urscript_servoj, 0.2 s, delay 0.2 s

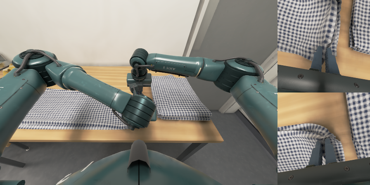R joints 90 14 -89 89 -102 87 75, 499 -1 922, 21 1 -98, 0 -100 -1, 8. L joints 94 12 -98 128 -119 96 116, 353 0 920, 52 1 -85, 0 -100 -1, 9. Torso joints 346. Base. Head 0 43. Camera 112 0 1279, 73 0 -68, 0 -100 0
servoj([1.5640, 0.2484, -1.5503, 1.5469, -1.7806, 1.5246, 1.3050]) # right
rq_move(236) # right
servoj([1.6474, 0.2082, -1.7151, 2.2385, -2.0793, 1.6782, 2.0295]) # left
rq_move(234) # left
set_torso([0.346])
set_base([0.000, 0.000, 0.0000])
set_head([0.0014, 0.7519])

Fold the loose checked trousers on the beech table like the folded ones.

servoj([1.6385, 0.1307, -1.5575, 1.4723, -1.7706, 1.6228, 1.3262]) # right
rq_move(245) # right
servoj([1.6897, 0.3327, -1.6554, 2.3545, -2.0790, 1.6541, 2.0490]) # left
rq_move(244) # left
set_torso([0.347])
set_base([0.000, 0.000, 0.0001])
